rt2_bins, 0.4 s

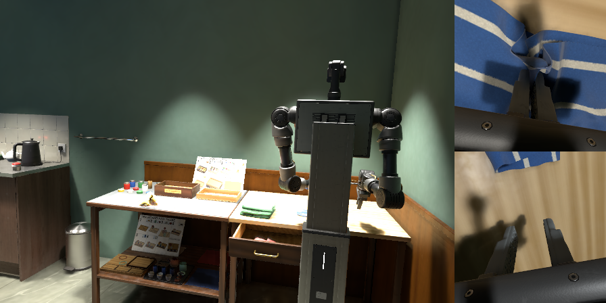R 355 -196 912, 37 9 -92, 93 3 38, 33. L 411 33 815, 16 1 -99, 1 -100 0, 5. Base. Camera -1644 58 1423, 95 28 -12, 28 -96 3

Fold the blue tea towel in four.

0 128 128 128 128 128 128 178 129 128 131 128 127 128 205 128 128 128
